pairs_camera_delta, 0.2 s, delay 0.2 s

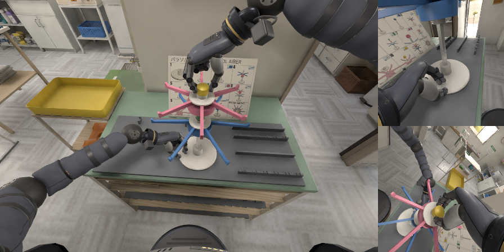R 35 -105 421, 0 63 78, -99 -10 8, 25, tips 15 24 124, 24 63 125, 6 63 125, -10 41 57, -21 40 52. L -31 114 665, 45 75 49, -74 61 -27, 14, tips 16 -31 124, 23 -59 125, 6 -59 124, -10 -41 61, -22 -40 55. Base. Head 0 51. Camera 628, 0 -63 -78

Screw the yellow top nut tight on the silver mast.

R: position x=+1 y=+0 z=+0 rotation rx=+0.0 ry=+26.5 rz=+33.3 grip=-15 thumb thumb_x=+3 thumb_y=+25 thumb_z=-7 index index_x=-2 index_y=-12 index_z=-4 middle middle_x=-1 middle_y=-13 middle_z=-6 ring ring_x=+0 ring_y=+1 ring_z=-1 little little_x=+0 little_y=+1 little_z=-1 | L: position x=+0 y=+3 z=+3 rotation rx=-0.2 ry=-0.2 rz=-0.1 grip=-13 thumb thumb_x=+0 thumb_y=-6 thumb_z=-2 index index_x=+0 index_y=+0 index_z=-1 middle middle_x=+0 middle_y=+2 middle_z=+0 ring ring_x=+0 ring_y=+0 ring_z=+0 little little_x=+0 little_y=+1 little_z=+0 | base forward=+0 left=+0 turn_left=+0.0
